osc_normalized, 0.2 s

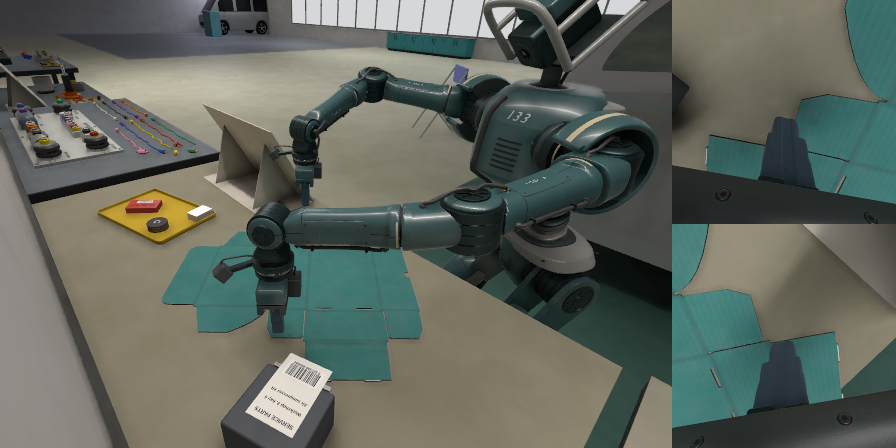R 543 -176 83, -1 -4 -100, -12 -99 4, 0. L 628 256 49, 0 5 -100, -13 -99 -5, 0. Base. Camera 610 747 554, -14 -85 -51, -99 15 3

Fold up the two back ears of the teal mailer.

[0.112, 0.025, -0.126, -0.003, -0.003, -0.018, 1.00, -0.001, 0.006, 0.000, 0.000, 0.000, 0.000, 1.00, 0.000, 0.000, 0.000]
